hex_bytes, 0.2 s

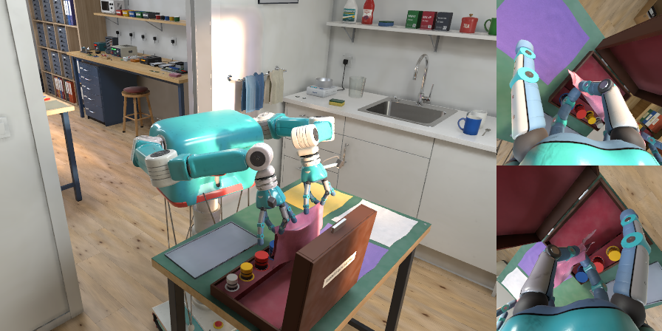R 97 613 938, 27 93 -24, -70 36 62, 1, tips 0 -8 122, 76 0 122, 0 6 120, -76 0 122. L 240 612 1100, 27 93 -24, 70 -36 -62, 0, tips 0 8 121, 81 0 120, 0 -6 120, -76 0 122. Base. Camera 847, 1 41 91, 100 -2 0

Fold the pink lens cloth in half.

6F88687D07B47EE806FEC8008008008008008008008008008008008008F279B7CD83D7ED803FFF800800800800800800800800800800800800800800800
